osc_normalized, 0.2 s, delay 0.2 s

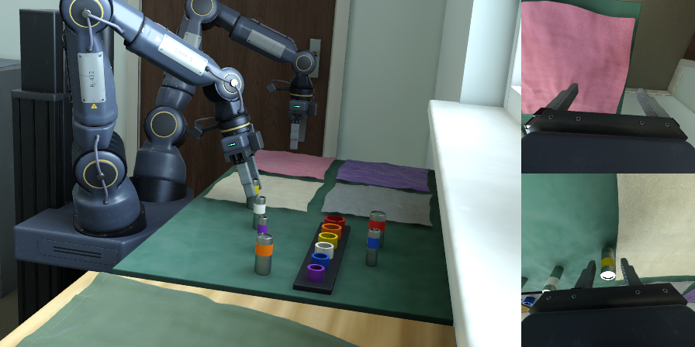R 384 -143 825, 34 0 -94, 0 100 0, 46. L 391 371 830, 0 0 -100, 0 100 0, 110. Base. Camera 678 -1469 1206, -20 95 -25, 97 22 6

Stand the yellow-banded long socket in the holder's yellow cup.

[0.000, 0.000, 0.000, 0.000, 0.000, 0.000, 0.78, 0.000, 0.000, 0.000, 0.000, 0.000, 0.000, -1.00, 0.000, 0.000, 0.000]
